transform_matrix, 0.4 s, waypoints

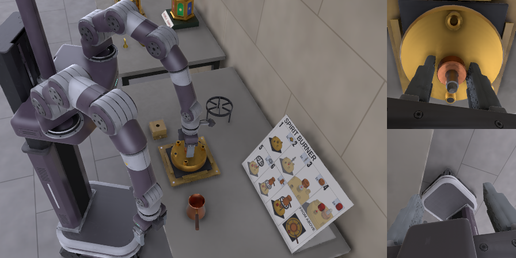R 381 -381 138, 0 0 -100, -55 -84 0, 86. L 442 21 79, 0 0 -100, 31 -95 0, 45. Base. Camera 546 -894 1222, -7 67 -74, 99 15 5
right matrix: 0.837 -0.546 -0.001 0.381 -0.546 -0.837 -0.002 -0.381 0.001 0.002 -1.000 0.138; gripper: 0.086
left matrix: 0.949 0.314 -0.003 0.442 0.314 -0.949 -0.001 0.021 -0.003 0.000 -1.000 0.079; gripper: 0.045
base: 0.000 0.000 0.000

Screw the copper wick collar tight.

right matrix: 0.838 -0.546 0.000 0.381 -0.546 -0.838 -0.003 -0.381 0.002 0.003 -1.000 0.138
left matrix: 0.333 0.943 -0.002 0.443 0.943 -0.333 -0.003 0.021 -0.003 -0.001 -1.000 0.079
